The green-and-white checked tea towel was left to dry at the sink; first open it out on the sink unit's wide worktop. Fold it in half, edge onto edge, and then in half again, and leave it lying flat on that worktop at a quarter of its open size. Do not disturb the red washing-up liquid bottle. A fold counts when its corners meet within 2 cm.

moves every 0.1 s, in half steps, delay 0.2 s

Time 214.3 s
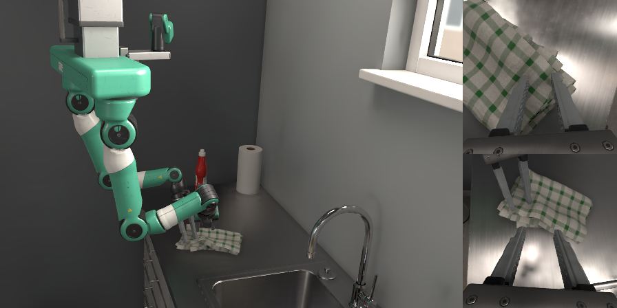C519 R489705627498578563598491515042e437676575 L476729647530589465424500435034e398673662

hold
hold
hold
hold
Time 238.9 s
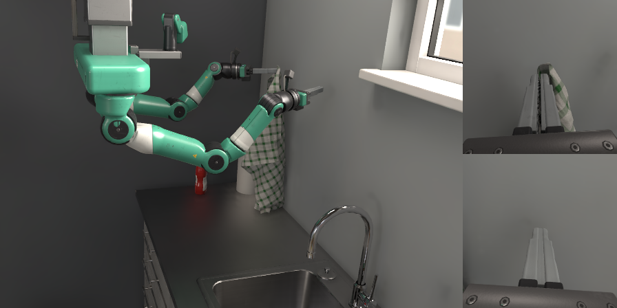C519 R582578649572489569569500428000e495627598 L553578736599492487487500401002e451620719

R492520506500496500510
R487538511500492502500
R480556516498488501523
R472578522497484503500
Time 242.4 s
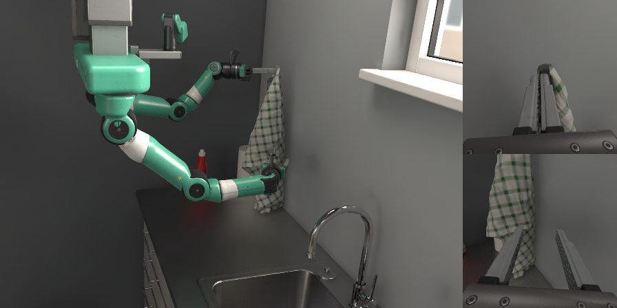C519 R555651671525501597597500475050e481650597 L552577736599492486486500401002e450620719

R470502487502488499500 L463492473500520500500
R462502485502486500500 L454490469501524502500
R455502481502484500500 L445488462501530502500
R449502480502480500500 L436486456501534502500
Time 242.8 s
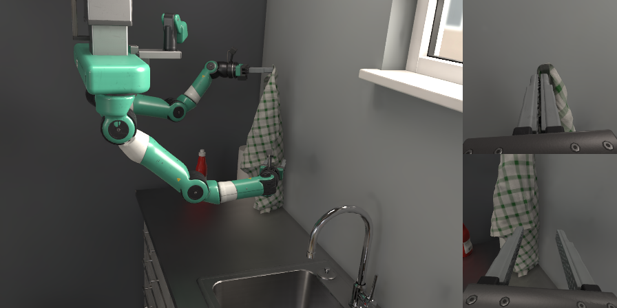C519 R551652669520500598598500480050e480652595 L547577732597492477477500403002e448621721

R444504476502478499500 L430484450502538500500
R438504475502476499500 L424484447502540500500
R436504475502476500500 L420484446501542502500
R436504475502476500500 L421484444501544502500
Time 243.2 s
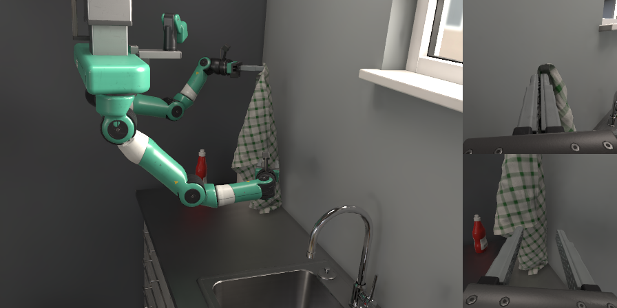C519 R542652665509500600600500491050e478655593 L537574725591493460460500408002e446621725

R438504475504476501500 L420482446500542502500
R442504476504478501500 L426484450500540502500
R445504479502480500500 L432486455500536500500
R451504480502482500500 L441488461502532500500
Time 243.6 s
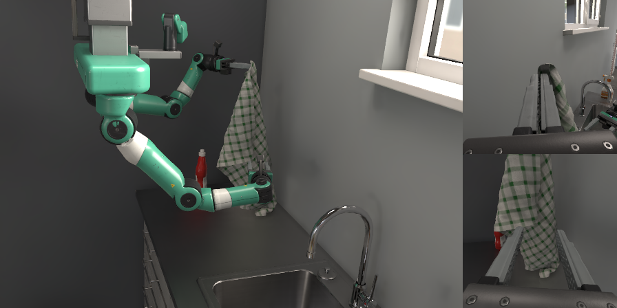C519 R531653661494498600600500506050e475657591 L522571715578495438438500422002e443620728

R459502482502484499500 L449490465502528500500
R466502486502486500500 L457490471501524502500
R472502489502488500500 L464492477500520502500
R479502493500492500500 L473494483500514500500
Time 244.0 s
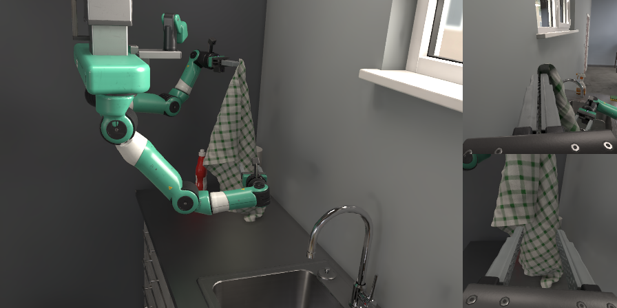C519 R524654658486497599599500514050e474658590 L514570710568496427427501432002e443618730

R485500494500494500500 L480496487500510500500
L489498493500506500500
hold
hold
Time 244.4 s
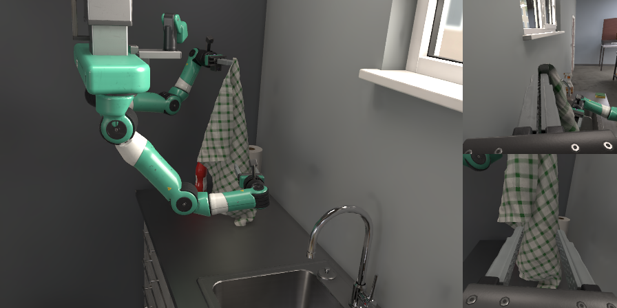C519 R521654657482496598598500518050e473659589 L509569707562496422422500438002e442617730

R500500500
hold
hold
hold
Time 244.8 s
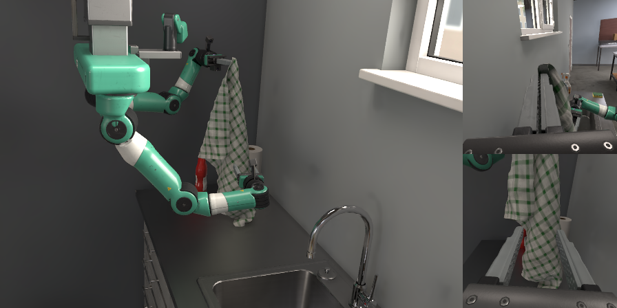C519 R520654656481496598598500519050e473659589 L509569707561496421421500439002e442617730

hold
hold
hold
hold
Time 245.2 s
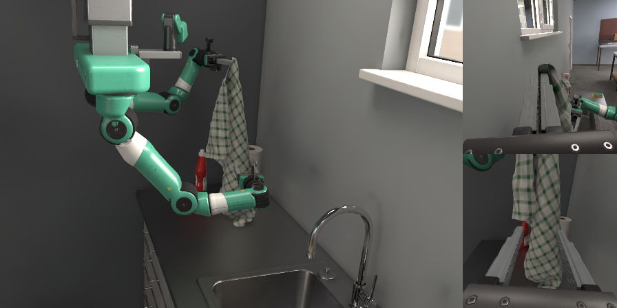C519 R520654656481496598598500519050e473659589 L509569707561496421421500439002e442617730

hold
hold
hold
hold
